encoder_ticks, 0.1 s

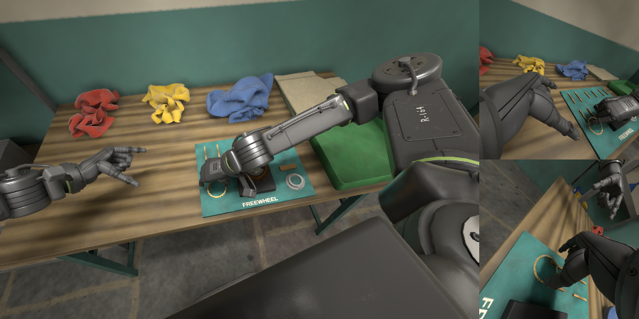R joints 88 48 -118 128 39 -38 33, 406 -74 51, 17 -6 -98, 39 92 1, 37, tips 13 7 105, 13 77 107, 6 37 61, -8 34 54, -18 33 49. L joints 99 58 -127 113 14 9 133, 472 90 150, -24 -81 -54, -96 29 -1, 61, tips 13 11 103, 13 -89 104, 5 -37 63, -8 -33 56, -18 -33 50. Torso joints 707. Base. Head -23 54. Camera 121 -28 567, 53 -23 -81, -39 -92 0
3045,2593,710,3501,2491,1621,2423,37,13,7,105,13,77,107,6,37,61,-8,34,54,-18,33,49,3180,2708,600,3337,2206,2148,3562,61,13,11,103,13,-89,104,5,-37,63,-8,-33,56,-18,-33,50,707,0,0,2048,1788,2667

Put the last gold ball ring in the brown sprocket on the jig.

3044,2594,710,3501,2489,1622,2423,46,13,0,104,13,80,105,6,37,63,-8,34,55,-18,33,50,3180,2708,600,3337,2206,2148,3562,61,13,10,103,13,-89,104,5,-37,63,-9,-33,56,-18,-33,50,707,0,0,2048,1788,2667
